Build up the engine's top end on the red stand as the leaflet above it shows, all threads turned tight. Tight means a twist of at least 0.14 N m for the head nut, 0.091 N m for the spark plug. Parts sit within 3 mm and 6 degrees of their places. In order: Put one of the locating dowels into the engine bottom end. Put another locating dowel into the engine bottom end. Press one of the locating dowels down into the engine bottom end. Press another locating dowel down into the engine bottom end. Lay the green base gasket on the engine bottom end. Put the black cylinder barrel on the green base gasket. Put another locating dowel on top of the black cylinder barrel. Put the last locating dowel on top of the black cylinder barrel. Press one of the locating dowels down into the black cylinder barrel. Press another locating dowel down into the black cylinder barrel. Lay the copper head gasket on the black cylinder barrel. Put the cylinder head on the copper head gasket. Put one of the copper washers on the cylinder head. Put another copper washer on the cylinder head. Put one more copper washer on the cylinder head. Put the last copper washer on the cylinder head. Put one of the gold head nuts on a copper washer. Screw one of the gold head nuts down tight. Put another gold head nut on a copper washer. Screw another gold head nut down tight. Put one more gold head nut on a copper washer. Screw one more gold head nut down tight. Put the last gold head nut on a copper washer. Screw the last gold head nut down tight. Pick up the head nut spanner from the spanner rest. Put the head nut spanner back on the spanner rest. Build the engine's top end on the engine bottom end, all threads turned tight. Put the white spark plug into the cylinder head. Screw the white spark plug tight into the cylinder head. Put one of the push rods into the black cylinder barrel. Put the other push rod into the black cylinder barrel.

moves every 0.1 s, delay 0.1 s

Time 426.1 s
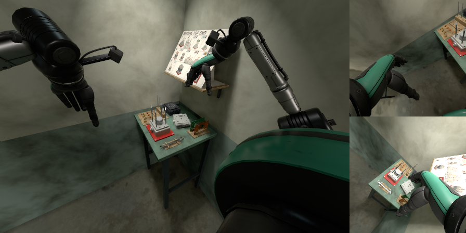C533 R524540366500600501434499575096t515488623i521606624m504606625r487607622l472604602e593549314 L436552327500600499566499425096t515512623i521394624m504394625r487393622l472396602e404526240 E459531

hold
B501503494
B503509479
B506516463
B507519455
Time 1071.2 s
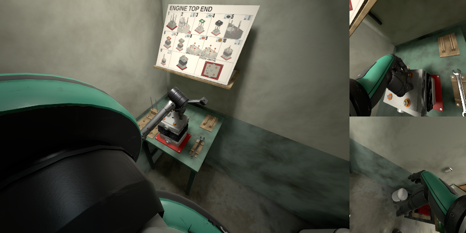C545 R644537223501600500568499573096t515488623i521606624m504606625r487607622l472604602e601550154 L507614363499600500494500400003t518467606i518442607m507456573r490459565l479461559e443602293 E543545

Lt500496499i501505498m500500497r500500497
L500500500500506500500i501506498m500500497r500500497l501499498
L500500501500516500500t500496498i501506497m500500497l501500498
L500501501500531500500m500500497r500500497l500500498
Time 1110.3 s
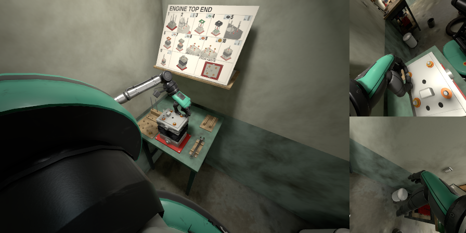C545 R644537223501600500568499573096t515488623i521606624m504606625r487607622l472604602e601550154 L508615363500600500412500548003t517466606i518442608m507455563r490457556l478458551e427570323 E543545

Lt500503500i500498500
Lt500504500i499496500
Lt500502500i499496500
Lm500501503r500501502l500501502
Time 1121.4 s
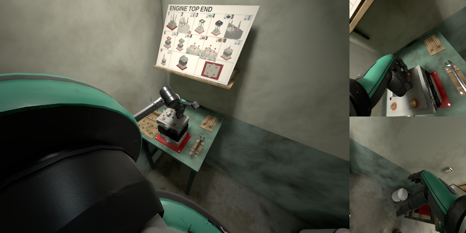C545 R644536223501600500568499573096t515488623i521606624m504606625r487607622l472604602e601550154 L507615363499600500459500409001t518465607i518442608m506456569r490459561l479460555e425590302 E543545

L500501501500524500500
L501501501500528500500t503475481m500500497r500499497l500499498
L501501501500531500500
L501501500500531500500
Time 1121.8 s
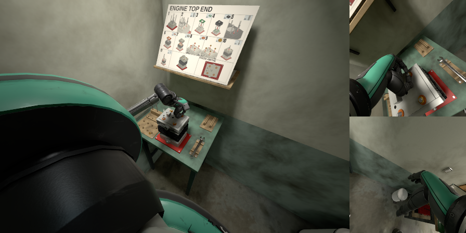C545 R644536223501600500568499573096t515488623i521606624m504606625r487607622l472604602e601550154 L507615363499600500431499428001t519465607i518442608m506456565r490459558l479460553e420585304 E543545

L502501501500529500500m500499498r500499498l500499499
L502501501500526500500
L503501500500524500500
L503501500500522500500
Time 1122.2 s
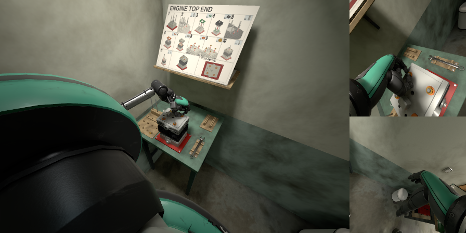C545 R644536223501600500568499573096t515488623i521606624m504606625r487607622l472604602e601550154 L507615364499600500408499460001t519465607i518442608m506455563r490458556l478459552e417578308 E543545

L504501500500521500500
L504501500500519500500
L504501499500518500500
L504501498499516500500
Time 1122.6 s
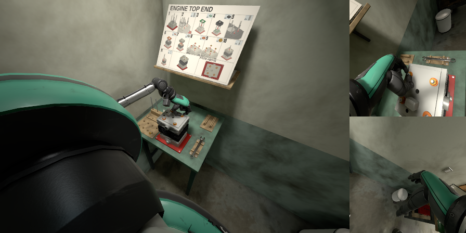C545 R644536223501600500568499573096t515488623i521606624m504606625r487607622l472604602e601550154 L508615364499600500401499487002t521466607i518442609m506455563r490458556l478459552e419576313 E543545

L504502498499515500500
L504502497500514500500
L503502497500513500500
L503502496500512500500
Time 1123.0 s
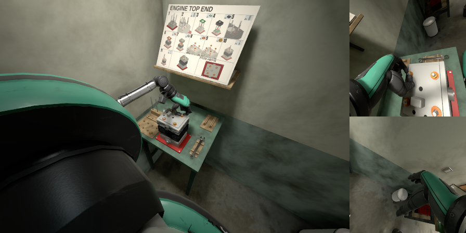C545 R644536223501600500568499573096t515488623i521606624m504606625r487607622l472604602e601550154 L508615364500600500400500507002t523466607i518443609m506455563r490458556l478459552e421575315 E543545

L503501496500511501500t497474481i506525478r499499500l500499499
L503501495499510500500
L503502495499509500500
L503501495500508500500
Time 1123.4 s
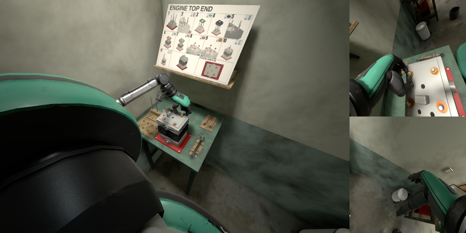C545 R644536223501600500568499573096t515488623i521606624m504606625r487607622l472604602e601550153 L508615364500600500402500521001t520466607i518443609m506455563r490457556l478458551e423575317 E543545

L502501494500508501500
L502501494500506501500
L501501494
hold
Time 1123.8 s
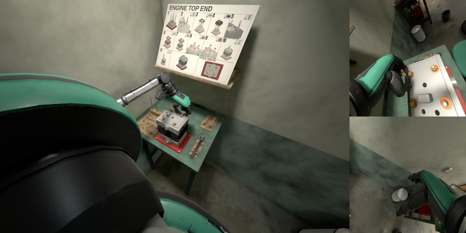C545 R644536223501600500568499573096t515488623i521606624m504606625r487607622l472604602e601550153 L508615364499600500404499529000t515465606i519445608m506455563r490457556l478458551e425575318 E543545

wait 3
L498501494
L496501495t503481487i504519486
Lt501493496i501507496
Lt500501500i500500499
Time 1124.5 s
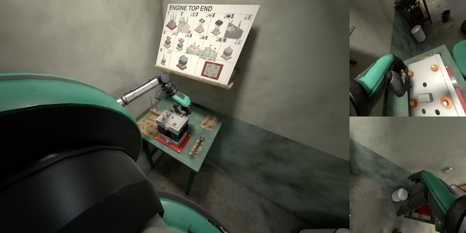C545 R644537223501600500568499573096t515488623i521606624m504606625r487607622l472604602e601550153 L508615364500600500404500529000t515464606i519444608m506455563r490457556l478458551e425575318 E543545

Lt500502500i500499500
Lt501503500i500498500
Lt501503500
Lt501505500i500495499m500500502r500501501l500501501
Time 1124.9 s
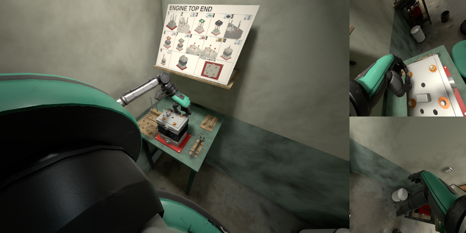C545 R644537223501600500568499573096t515488623i521606624m504606625r487607622l472604602e601550154 L508615363500600500405500530003t515466606i518441609m506455563r490457556l478458551e425575319 E543545

Li499493499m500501506r500500503l501503503
Lt501503500m500502507r500501504l501503504
Lt501501500i499498500m500501507r501503505l501501505
L500499499500498500500t501500500i500501500m500500505r500502506l500500503
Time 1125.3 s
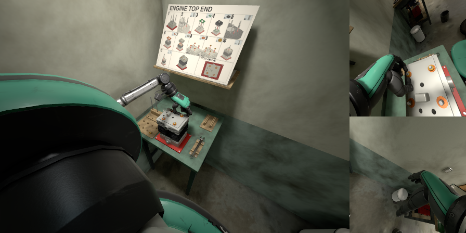C545 R644536223501600500568499573096t515488623i521606624m504606625r487607622l472604602e601550154 L508615363499600500405499530010t516471606i517435608m506457569r490458559l478461554e425575319 E543545

L500499499500490500500
L499499500500479500500r500499503l500500502
L498500500500465500500m500500501r500500502e481502482
L498500500500456500500
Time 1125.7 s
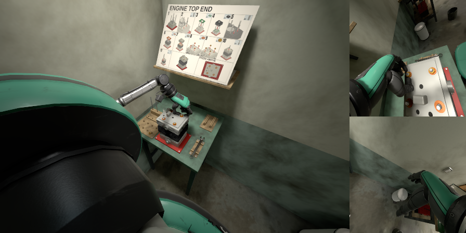C545 R644537223501600500568499573096t515488623i521606624m504606625r487607622l472604602e601550154 L507615363499600500401499516010t517471606i518435608m506457573r490460565l478461557e422574317 E543545

L499500500500459499500l501500501
L500499500500469499500t500497500i500503500l501500501
L500499500500483500500t501495500i501505500
Ll500500501
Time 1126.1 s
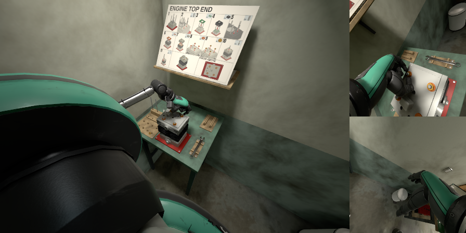C545 R644537223501600500568499573096t515488623i521606624m504606625r487607622l472604602e601550154 L507615363500600500407499463009t517470606i518436608m507457574r490460566l479461559e416576310 E543545

Lt500497500i500505500
Li500505500
Lt500503500i500502500
Lt501493496i502508495m500499499r500499498l500500499
Lt502482490i504517488m500500497r500500497l501500497
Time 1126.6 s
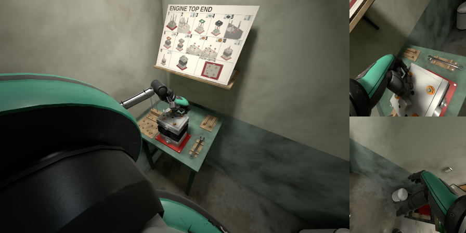C545 R644537223501600500568499573096t515488623i521606624m504606625r487607622l472604602e601550154 L507615363499600500409499458003t518467606i518442608m507457574r490460566l478461560e416577309 E543545

Lt503476484i505523481m500500497r500500497
Lm500500497r500500497l501499497
L500501500t504475483i506525480m500500497r500500497
L501501500m500500497r500500497l500500498
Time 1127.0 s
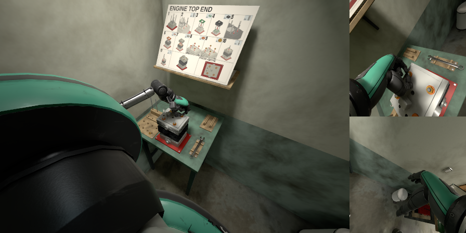C545 R644537223501600500568499573096t515488623i521606624m504606625r487607622l472604602e601550154 L507615363499600500409499458001t518465606i519442608m507457570r490460562l479460556e416577309 E543545

Lm500500497r500500497l500500498
hold
L501501500500501500500m500500497r500499497l500499498
L502501501500506500500
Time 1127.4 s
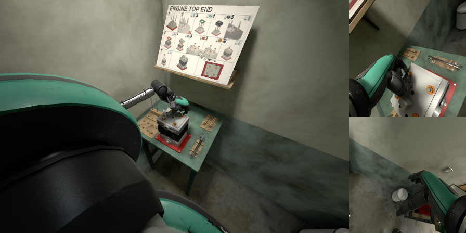C545 R644537223501600500568499573096t515488623i521606624m504606625r487607622l472604602e601550154 L507615364499600500409499458000t518465606i518441608m507457567r490460559l479460554e416577309 E543545

L503501501500513500500
L503501500500517500500m500499498r500499499l500499498
L504502500500519500500
L504502500500519500500
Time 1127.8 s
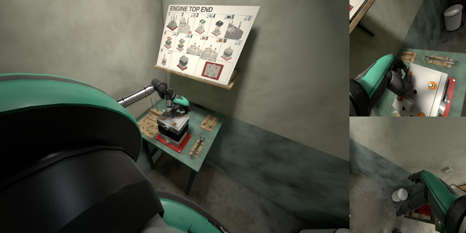C545 R644536223501600500568499573096t515488623i521606624m504606625r487607622l472604602e601550154 L508615364499600500403499475001t519465606i518442608m507456564r490459557l478458551e417575311 E543545

L505502499500518500500t501475482m500499499r499499499
L505502498500516500500
L504502498499515500500
L504502497499514500500
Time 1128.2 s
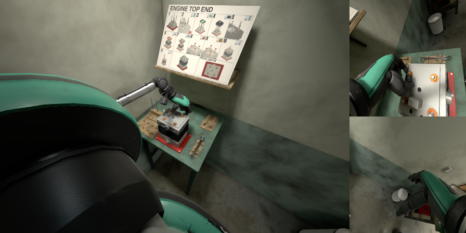C545 R644536223501600500568499573096t515488623i521606624m504606625r487607622l472604602e602550154 L508615364499600500400499498002t522465606i518442609m507455563r490458556l478458551e420574315 E543545

L504502497500513500500
L504502496500512500500
L504502496500511500500
L504502495499511500500
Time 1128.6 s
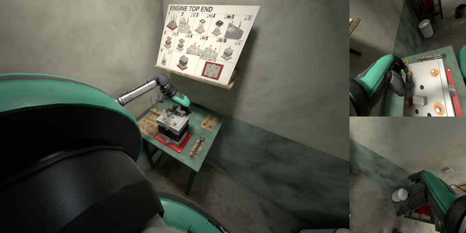C545 R644536223501600500568499573096t515488623i521606624m504606625r487607622l472604602e601550154 L508615364499600500401499515002t522465606i518442609m507455562r490458556l478458551e422574317 E543545

L504502495499510500500
L503502495500509500500
L503502495500507500500
L503502495500505500500
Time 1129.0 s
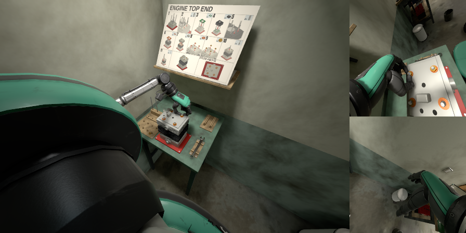C545 R644536223501600500568499573096t515488623i521606624m504606625r487607622l472604602e601550153 L508615364500600500404500527002t521465606i518442609m507455562r490458556l478458551e424574319 E543545

hold
hold
hold
hold
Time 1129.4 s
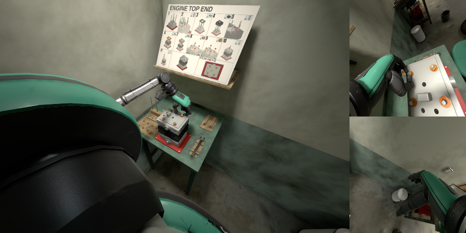C545 R644536223501600500568499573096t515488623i521606624m504606625r487607622l472604602e601550153 L508615364500600500404500530002t521465606i518442609m507455562r490458556l478458551e425574319 E543545

L500502495t498475481i506525478r500499500
L498502496t499480487i505520485
Lt500493496i502508496r500500499
Lt502501500i500499500r500501500
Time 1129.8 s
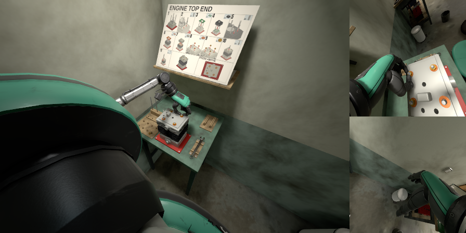C545 R644537223501600500568499573096t515488623i521606624m504606625r487607622l472604602e601550153 L508615364500600500404500530001t519465607i518442609m507455562r490457556l478458551e424574319 E543545

Lt502502500
Lt502503500i500498500
Lt501503501i500498500
Lt500506501i499494500m500501502r500500501l500501501
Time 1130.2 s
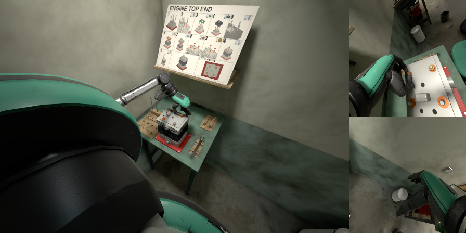C545 R644537223501600500568499573096t515488623i521606624m504606625r487607622l472604602e601550154 L508615363500600500405500530005t521468606i518440609m507455562r490458556l478458551e424574319 E543545

Lt498503500m500501505r500502503l501503503
Lt497501499i499496499m500500506r500501506l500501504
Li500499499m500500506r500501504l500501503
L500499500500498500500i500501500m500500506l501500505
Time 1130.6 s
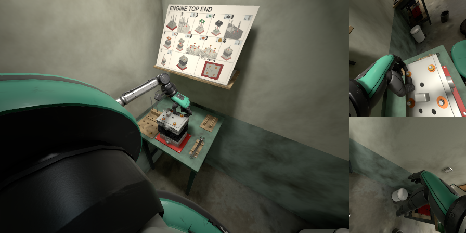C545 R644537223501600500568499573096t515488623i521606624m504606625r487607622l472604602e601550154 L508615363499600500405500530011t519471606i517434608m507455568r490460561l478460554e424574319 E543545

L500499500500491500500t499500500i500501500m500501505r500500502
L499500500500482500500r500500502l501500504
L499500500500470500500r500500502l500500502
L498500500500462500500r500500502e481502482
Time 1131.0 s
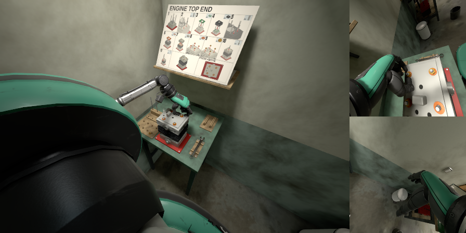C545 R644537223501600500568499573096t515488623i521606624m504606625r487607622l472604602e601550154 L507615363499600500401499513010t518471606i517435608m507457574r490460563l479461559e422574317 E543545

L499499500500465500500r500500502
L500499499500474500500t500497500i501503500r500500502
L500499500500486500500t500495500i501505500
L500500500500494500500
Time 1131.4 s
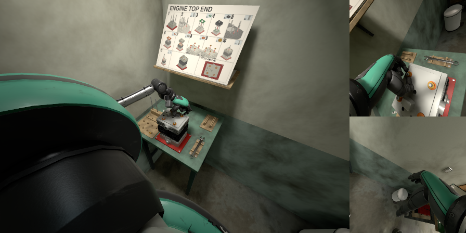C545 R644536223501600500568499573096t515488623i521606624m504606625r487607622l472604602e601550154 L507615363499600500405499469008t518470606i518437608m507457574r490460566l479461559e416574312 E543545

Li500505500
Lt500498500i500505500
Lt500503500i500501500
Lt501493495i502509494m500500499r500500499l500500499
Lt502482489i504517487m500500497r500500497l500500497
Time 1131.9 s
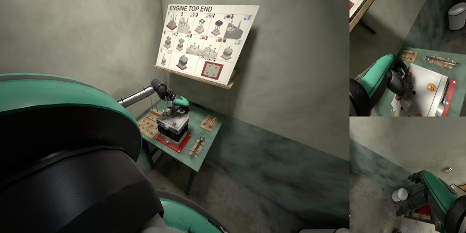C545 R644536223501600500568499573096t515488623i521606624m504606625r487607622l472604602e601550154 L507615363499600500406499467003t518467606i518441608m507457574r490460566l479461559e415575311 E543545

Lt503476485i505523482l501500497
L500500500m500500497r500500497
Lt503475484i506525481m500500497r500500497l501499498
Lt503475483m500500497l501500498
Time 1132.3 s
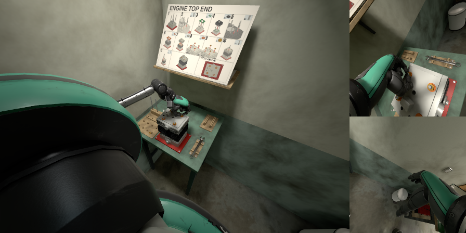C545 R644536223501600500568499573096t515488623i521606624m504606625r487607622l472604602e601550154 L507615363499600500406499467001t518465606i519442608m507456570r490460562l479460556e416575311 E543545

L501501500i506525480m500500497r500500497l500500498
hold
L502501501500501500500m500500497r500499497l500500498
L502501501500507500500
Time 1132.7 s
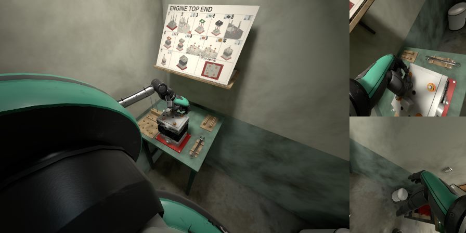C545 R644536223501600500568499573096t515488623i521606624m504606625r487607622l472604602e601550154 L507615363499600500406499467001t518465606i518442608m507456567r490460559l479460554e416575311 E543545

L503501501500513500500m500500497r500499498l500499498
L503501501500517500500
L504501500500518500500
L504501499500517500500i506525479m500498499r500499499l500499499
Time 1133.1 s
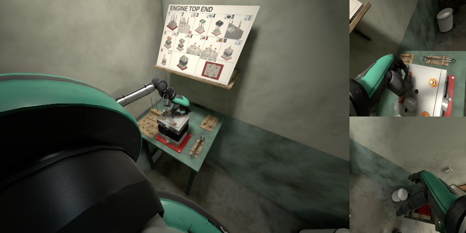C545 R644536223501600500568499573096t515488623i521606624m504606625r487607622l472604602e601550154 L508615364499600500401499485001t520465606i518442609m507456563r490459557l478459552e417574313 E543545

L504502499500516500500
L504502499499515500500
L504502498499514500500r499498499
L504502498500513500500
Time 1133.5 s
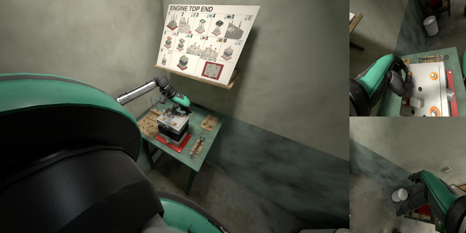C545 R644536223501600500568499573096t515488623i521606624m504606625r487607622l472604602e601550154 L508615364499600500400499506002t521466607i518442609m507454562r490458556l478458551e420573316 E543545

L503502497500512499500
L503502497499511499500
L503502497499510500500
L503502497500509500500
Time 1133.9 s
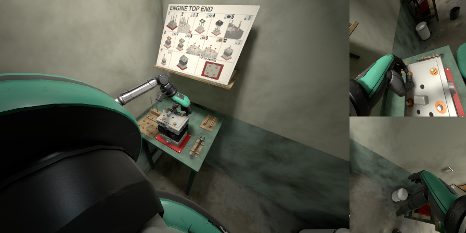C545 R644536223501600500568499573096t515488623i521606624m504606625r487607622l472604602e601550154 L508615364500600500402500521002t522466607i518442609m507454562r490457556l478458551e423573318 E543545

L503502496500508500500
L503502496499506500500
hold
Lt497474481i506525478
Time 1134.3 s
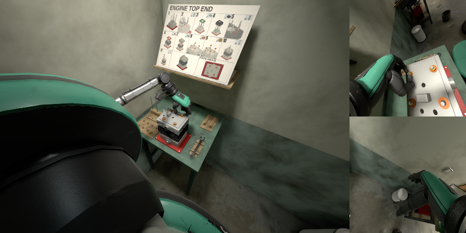C545 R644536223501600500568499573096t515488623i521606624m504606625r487607622l472604602e601550153 L508615364500600500404500529002t522466607i518442609m507454562r490457556l478458551e425573319 E543545

hold
hold
L500502497
L499502497t499480487i505520484
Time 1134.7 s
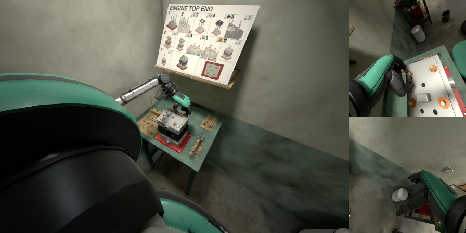C545 R644536223501600500568499573096t515488623i521606624m504606625r487607622l472604602e601550154 L508615364500600500404500529002t521466607i518442609m507454562r490457556l478458551e425573319 E543545

L498502498500501501500t500493496i502508495
Lt501501500i500499500
Lt501502500
Lt501503500i500498500
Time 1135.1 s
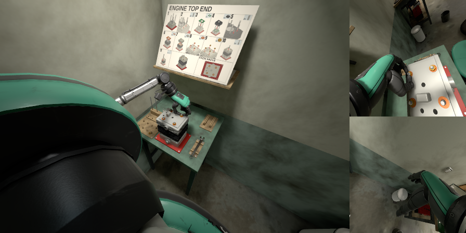C545 R644537223501600500568499573096t515488623i521606624m504606625r487607622l472604602e601550154 L508615364499600500404499529003t521466606i518441609m507454562r490457556l478458551e424573319 E543545

Lt500503500i499498500
Lt499505501i499493500m500501502r500501501l500501501
L500501499t498503500i499493499m500502506r500501502
Lt497501500m500502507r500502506l501502505
